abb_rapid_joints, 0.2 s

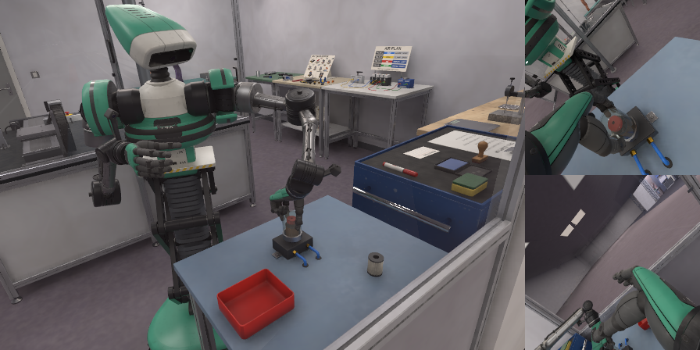R joints 7 10 -20 137 33 -47 73, 419 36 353, 16 99 -4, 98 -15 9, 96, tips 15 -12 123, 21 106 124, 4 106 125, -13 107 122, -28 104 102. L joints 88 52 -101 72 115 -104 -143, 430 330 99, 0 -1 -100, 96 29 0, 51, tips 15 -14 125, 24 -81 126, 6 -79 126, -10 -40 66, -22 -39 60. Torso joints 331. Base. Camera 1204 127 611, -90 15 -41, 20 98 -7
T_ROB_R: MoveAbsJ [7.3,9.8,-20.0,137.1,33.5,-47.2,72.8], vmax, fine, tool0;
T_ROB_R: g_MoveTo 96.0;
T_ROB_R: Set_thumb [14.9,-12.1,123.1];
T_ROB_R: Set_index [21.1,105.7,124.2];
T_ROB_R: Set_middle [4.0,106.3,125.3];
T_ROB_R: Set_ring [-12.5,106.7,121.6];
T_ROB_R: Set_little [-28.1,104.4,102.2];
T_ROB_L: MoveAbsJ [87.8,51.5,-101.4,71.8,114.7,-104.1,-143.0], vmax, fine, tool0;
T_ROB_L: g_MoveTo 51.0;
T_ROB_L: Set_thumb [15.4,-13.8,124.8];
T_ROB_L: Set_index [24.0,-80.7,125.7];
T_ROB_L: Set_middle [5.8,-78.9,125.8];
T_ROB_L: Set_ring [-9.9,-39.9,65.6];
T_ROB_L: Set_little [-21.5,-38.8,59.6];
Set_torso [330.7];
Set_base [0.0,0.0,0.0];

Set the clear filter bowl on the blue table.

T_ROB_R: MoveAbsJ [7.5,9.6,-20.1,137.1,33.3,-47.5,73.0], vmax, fine, tool0;
T_ROB_R: Set_thumb [14.9,-12.0,123.1];
T_ROB_L: MoveAbsJ [89.9,50.9,-104.4,72.0,114.9,-104.1,-145.7], vmax, fine, tool0;
T_ROB_L: g_MoveTo 34.9;
T_ROB_L: Set_thumb [15.4,-27.8,122.8];
T_ROB_L: Set_index [23.0,-74.7,124.7];
T_ROB_L: Set_middle [5.8,-74.9,123.8];
T_ROB_L: Set_ring [-9.9,-40.9,63.6];
T_ROB_L: Set_little [-20.5,-39.8,57.6];
Set_torso [329.3];
Set_base [-0.1,0.0,0.0];
